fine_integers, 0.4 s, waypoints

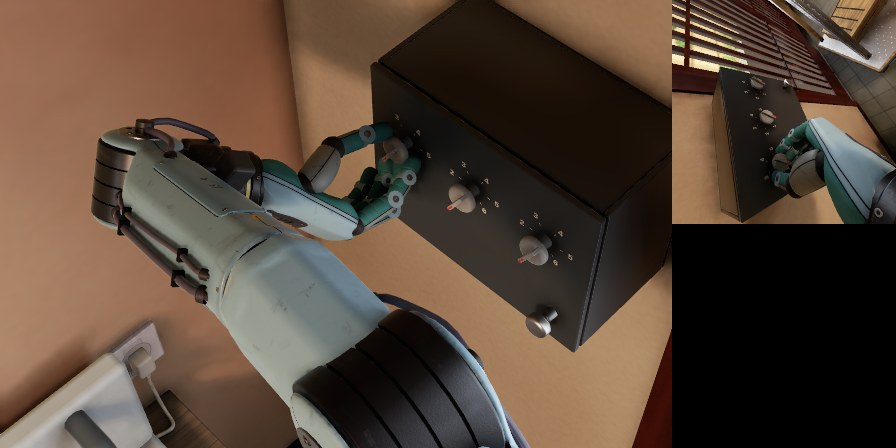R 683 -546 1235, -35 -94 1, -68 25 -69, 20, tips 12 28 124, 22 64 126, 4 62 125, -12 56 122, -28 58 109. Camera 395 62 2014, 31 -52 -80, -90 -43 -6
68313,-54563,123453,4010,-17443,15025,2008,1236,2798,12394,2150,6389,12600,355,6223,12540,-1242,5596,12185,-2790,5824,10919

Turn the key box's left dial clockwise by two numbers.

68314,-54551,123461,-5158,-20574,21027,338,1970,4777,11852,2056,5060,12199,455,5723,12340,-1243,5588,12187,-2782,5819,10920
